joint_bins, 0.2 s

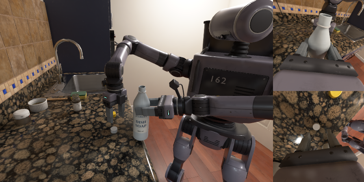R joints -42 120 34 101 111 -73 -56, 430 -388 79, 2 2 -100, -99 12 -1, 55. L joints 97 -5 -106 87 -3 -15 -76, 417 -270 161, 26 -94 -21, -96 -26 -1, 62. Torso joints 381. Camera 825 -37 425, -78 -49 -39, -54 84 3

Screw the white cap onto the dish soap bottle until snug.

118 131 128 120 128 132 107 149 128 128 128 128 128 128 128 141 128
